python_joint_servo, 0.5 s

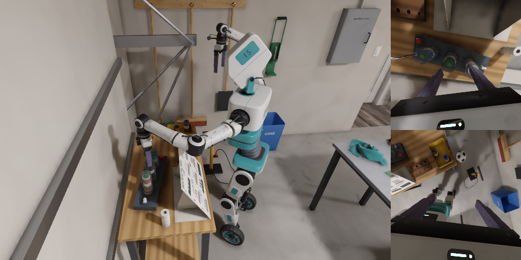R joints 161 30 -116 81 -33 115 -131, 329 -189 541, 0 0 -100, 0 -100 0, 128. L joints 100 73 -88 74 -90 101 -129, 453 543 219, 0 0 -100, -76 65 0, 82. Torso joints 396. Base. Camera -220 1298 1105, 36 -74 -57, -89 -45 1
right.servo_j([2.817, 0.531, -2.023, 1.416, -0.577, 1.999, -2.282])
right.gripper.move(0.128)
left.servo_j([1.739, 1.275, -1.542, 1.300, -1.572, 1.765, -2.254])
left.gripper.move(0.082)
torso.move(0.396)
base.move(0.000, 0.000, 0.000)

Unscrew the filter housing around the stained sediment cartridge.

left.servo_j([1.711, 1.348, -1.536, 1.173, -1.607, 1.742, -2.457])
